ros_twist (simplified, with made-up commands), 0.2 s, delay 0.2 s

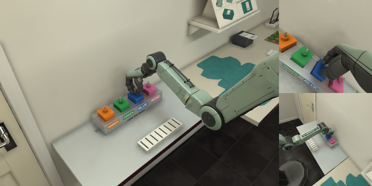R 731 -68 113, 3 -2 -100, 100 -1 3, 15, tips 19 39 148, 31 73 149, 8 72 150, -14 52 68. Base. Camera 34 570 843, 57 -54 -62, -71 -70 -4

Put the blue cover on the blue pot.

twist: {linear: {x: 0.000, y: 0.000, z: -0.002}, angular: {x: 0.00, y: 0.00, z: 0.00}}
gripper: {position: 0.020}
thumb: {thumb_x: -0.001, thumb_y: -0.012, thumb_z: 0.001}
index: {index_x: 0.001, index_y: 0.011, index_z: 0.001}
middle: {middle_x: 0.000, middle_y: 0.011, middle_z: 0.001}
ring: {ring_x: 0.000, ring_y: 0.000, ring_z: 0.000}
cmd_vel: {linear: {x: 0.000, y: 0.000}, angular: {z: 0.00}}
